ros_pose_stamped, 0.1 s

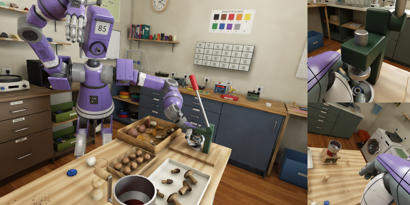R 478 -22 502, 0 0 -100, 100 0 0, 96, tips 15 -12 123, 21 106 124, 4 106 125, -13 107 122. L 506 545 30, 58 3 -82, 5 -100 0, 7, tips 19 -31 106, 18 -62 108, 6 -44 66, -10 -42 58. Camera 1261 91 494, -93 25 -28, 23 97 10
right_pose: {position: {x: 0.4779, y: -0.0216, z: 0.5024}, orientation: {x: -0.707, y: -0.707, z: 0.000, w: 0.000}}
right_gripper: {position: 0.0960}
right_thumb: {thumb_x: 0.0149, thumb_y: -0.0120, thumb_z: 0.1231}
right_index: {index_x: 0.0211, index_y: 0.1056, index_z: 0.1242}
right_middle: {middle_x: 0.0039, middle_y: 0.1063, middle_z: 0.1253}
right_ring: {ring_x: -0.0126, ring_y: 0.1067, ring_z: 0.1216}
left_pose: {position: {x: 0.5058, y: 0.5450, z: 0.0304}, orientation: {x: -0.953, y: -0.024, z: -0.303, w: 0.009}}
left_gripper: {position: 0.0072}
left_thumb: {thumb_x: 0.0187, thumb_y: -0.0309, thumb_z: 0.1064}
left_index: {index_x: 0.0184, index_y: -0.0621, index_z: 0.1078}
left_middle: {middle_x: 0.0065, middle_y: -0.0442, middle_z: 0.0657}
left_ring: {ring_x: -0.0101, ring_y: -0.0420, ring_z: 0.0584}

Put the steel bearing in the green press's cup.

right_pose: {position: {x: 0.4781, y: -0.0214, z: 0.5024}, orientation: {x: -0.708, y: -0.707, z: 0.000, w: 0.000}}
left_pose: {position: {x: 0.5052, y: 0.5442, z: 0.0289}, orientation: {x: -0.953, y: -0.024, z: -0.303, w: 0.009}}
left_gripper: {position: 0.0041}
left_thumb: {thumb_x: 0.0177, thumb_y: -0.0319, thumb_z: 0.1059}
left_index: {index_x: 0.0179, index_y: -0.0606, index_z: 0.1073}
left_middle: {middle_x: 0.0059, middle_y: -0.0437, middle_z: 0.0656}
left_ring: {ring_x: -0.0101, ring_y: -0.0419, ring_z: 0.0577}
